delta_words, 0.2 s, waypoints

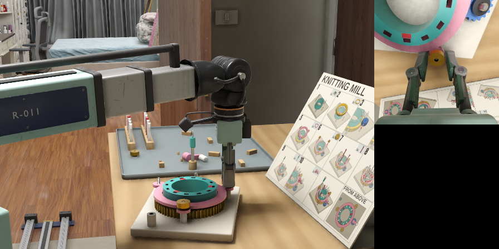R 85 406 1140, 0 100 1, 0 -1 100, 31. Base. Camera 479, 0 24 97, 100 1 0

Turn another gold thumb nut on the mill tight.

R right 0 close 31 B500500500
